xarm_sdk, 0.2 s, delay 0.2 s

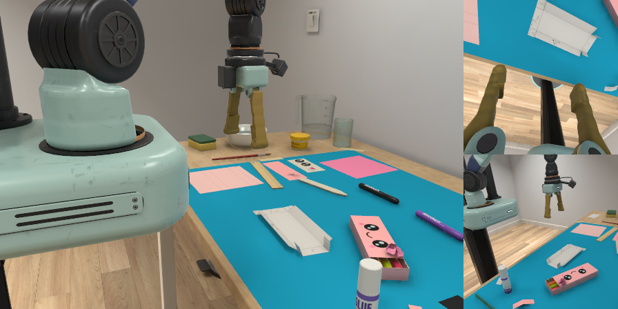R 316 203 180, 0 0 -100, 5 -100 0, 100. Camera 43 -448 353, 34 90 -29, 93 -36 0
arm.set_servo_cartesian([316.2, 202.7, 180.3, 180.0, 0.0, 3.1])
arm.set_gripper_position(850)

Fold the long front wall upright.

arm.set_servo_cartesian([342.0, 188.3, 160.7, 180.0, 0.1, 20.2])
